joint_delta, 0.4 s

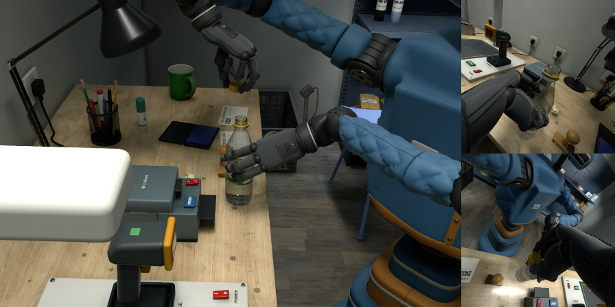R joints -29 113 54 90 146 -105 -86, 403 -390 257, 0 -1 -100, -42 91 -1, 22, tips 16 27 123, 25 66 125, 6 64 124, -14 43 56. L joints 93 -17 -94 88 -156 64 -34, 441 -328 121, 5 -82 -58, -100 -7 0, 53, tips 17 -17 123, 27 -87 127, 6 -87 125, -16 -85 121. Torso joints 285. Camera 1076 269 673, -60 -60 -53, -72 70 2

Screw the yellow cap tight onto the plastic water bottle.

R474653463443544399209485t505533487i498482493m500485493r500499500 L502500501502500501500485t501472493i501508500m500520496r500500500 T498
